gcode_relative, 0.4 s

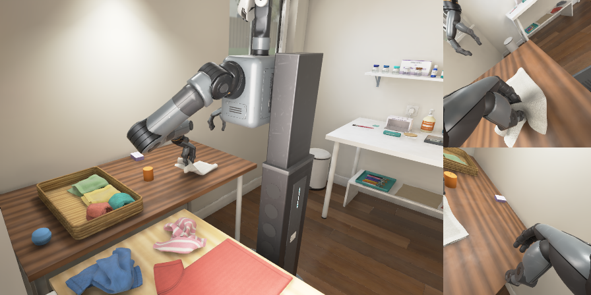R 476 -237 907, -1 0 -100, 91 42 -1, 50, tips 16 14 124, 27 80 125, 6 80 125, -16 80 121. L 385 80 813, -1 11 -99, -12 99 11, 5, tips 17 -38 122, 25 -59 124, 6 -60 124, -13 -55 121. Base. Camera -560 910 1378, 61 -70 -36, -75 -66 2

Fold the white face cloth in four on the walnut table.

T1 G91 G1 X0.0 Y0.0 Z0.0 A0.0 B0.0 C0.0 S49.9
T2 G91 G1 X3.2 Y-26.8 Z13.7 A6.2 B0.7 C0.0 S0.0
T2 M100 (middle) 0.0 1.4 -0.6
T2 M100 (ring) 0.2 1.2 0.1
